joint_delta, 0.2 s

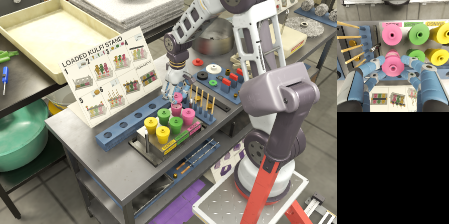R joints 9 22 121 0 37 -99, 680 -70 162, 0 0 -100, 0 100 0, 32, tips 19 -23 146, 18 25 146, -18 25 146, -18 -24 146. Torso joints 503. Camera 36 609 992, 51 -50 -70, -70 -72 0

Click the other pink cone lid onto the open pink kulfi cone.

R502521511500469498485t500515495i500478492m500479492r500520493
